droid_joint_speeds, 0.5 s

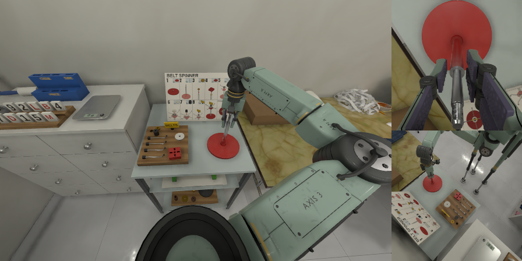R joints 73 102 -79 100 -76 98 -128, 687 -181 172, 0 0 -100, 39 92 0, 26. Torso joints 575. Base. Head -3 45. Camera 237 -4 587, 70 -4 -71, -5 -100 0

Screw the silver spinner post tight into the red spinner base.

[0.00, -0.01, 0.00, 0.00, -0.01, 0.00, -0.21, 1.00, 0.000, 0.000, 0.000, 0.000, 0.00, 0.00]
